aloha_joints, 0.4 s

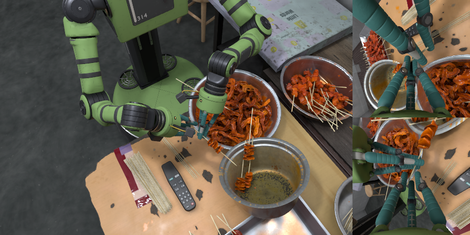R joints 36 20 -16 104 67 -102 158, 494 -75 703, 10 65 -76, 91 -38 -20, 19. L joints 54 19 -56 103 -130 75 -22, 529 -57 692, 37 -52 -77, -93 -15 -35, 6. Torso joints 470. Camera 855 -255 1504, -45 17 -87, 48 87 -8
[0.937, 0.333, -0.970, 1.794, -2.261, 1.314, -0.385, 0.06, 0.629, 0.345, -0.281, 1.807, 1.177, -1.784, 2.764, 0.19, 0.470]

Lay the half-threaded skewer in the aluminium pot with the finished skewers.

[0.936, 0.334, -0.970, 1.796, -2.261, 1.313, -0.385, 0.00, 0.636, 0.367, -0.254, 1.836, 1.210, -1.817, 2.782, 0.20, 0.470]
